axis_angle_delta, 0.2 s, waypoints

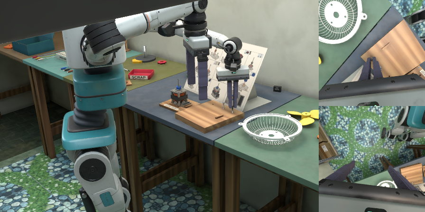R 331 -386 319, 0 0 -100, 0 100 0, 128. L 584 20 63, 0 0 -100, -99 14 0, 8. Base. Camera 46 -1541 771, 13 91 -39, 98 -17 -6

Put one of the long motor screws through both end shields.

right position: 0.0 0.0 0.1
left position: 0.0 0.0 4.0; rotation: 0.92 -0.29 -0.28 0.5; gripper: 0.0
base: 0.0 0.0 0.0
